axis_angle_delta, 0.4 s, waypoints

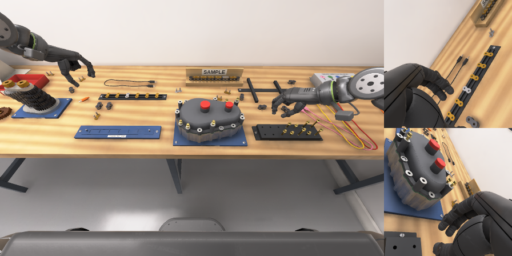R 461 -298 995, 10 10 -99, 59 80 14, 16, tips 13 25 105, 20 54 106, 6 54 105, -8 34 55, -18 33 50. L 543 361 1072, 0 -1 -100, -92 39 0, 46, tips 13 -10 104, 20 -69 105, 5 -68 105, -8 -34 55, -18 -33 50. Base. Head 0 53. Camera 127 0 1349, 60 0 -80, 0 -100 0

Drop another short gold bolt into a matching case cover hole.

right position: -2.6 -4.9 -5.2; rotation: -0.17 0.95 0.26 1.8; gripper: 1.6; thumb: 0.0 0.0 0.0; index: 0.0 0.0 0.0; middle: 0.0 0.0 0.0; ring: 0.0 0.0 0.0; little: 0.0 0.0 -0.1
left position: 0.0 0.0 0.0; gripper: 4.6; thumb: 0.0 0.0 0.0; index: 0.0 0.0 0.0; middle: 0.0 0.0 0.0; ring: 0.0 0.0 0.0; little: 0.0 0.0 0.0
base: 0.0 0.0 0.0
